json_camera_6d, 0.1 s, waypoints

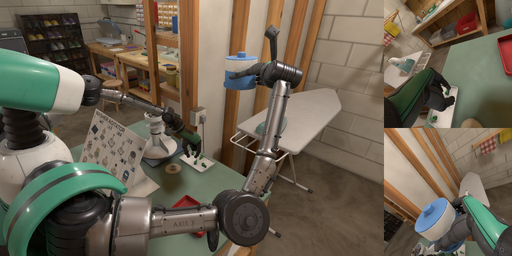R 172 -177 736, -60 -4 80, 77 -31 56, 91, tips 15 -11 123, 20 96 126, 3 95 126, -13 93 122, -28 94 107. L 0 125 1039, -1 87 50, -100 -5 8, 8, tips 15 -30 124, 15 -64 125, 6 -44 74, -10 -40 66, -21 -39 59. Base. Camera 738, 0 -87 -50
{"right": {"position": [0.172, -0.177, 0.736], "rotation": [-0.227, -0.950, -0.214, 0.765, -0.310, 0.564], "gripper": 0.091, "thumb": [0.015, -0.011, 0.123], "index": [0.020, 0.096, 0.126], "middle": [0.003, 0.095, 0.126], "ring": [-0.013, 0.093, 0.122], "little": [-0.028, 0.094, 0.107]}, "left": {"position": [0.000, 0.125, 1.039], "rotation": [-0.099, 0.494, -0.864, -0.995, -0.054, 0.083], "gripper": 0.008, "thumb": [0.015, -0.030, 0.124], "index": [0.015, -0.064, 0.125], "middle": [0.006, -0.044, 0.074], "ring": [-0.010, -0.040, 0.066], "little": [-0.021, -0.039, 0.059]}, "base": [0.000, 0.000, 0.000]}

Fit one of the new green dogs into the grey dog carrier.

{"right": {"position": [0.172, -0.178, 0.734], "rotation": [-0.232, -0.949, -0.212, 0.766, -0.313, 0.561], "gripper": 0.077, "thumb": [0.016, 0.024, 0.127], "index": [0.020, 0.076, 0.127], "middle": [0.005, 0.082, 0.126], "ring": [-0.013, 0.090, 0.123], "little": [-0.028, 0.095, 0.107]}, "left": {"position": [0.012, 0.121, 1.083], "rotation": [-0.080, 0.502, -0.861, -0.997, -0.031, 0.074], "gripper": 0.008, "thumb": [0.015, -0.030, 0.124], "index": [0.015, -0.062, 0.125], "middle": [0.006, -0.043, 0.074], "ring": [-0.010, -0.040, 0.066], "little": [-0.021, -0.039, 0.060]}, "base": [0.000, 0.000, 0.000]}
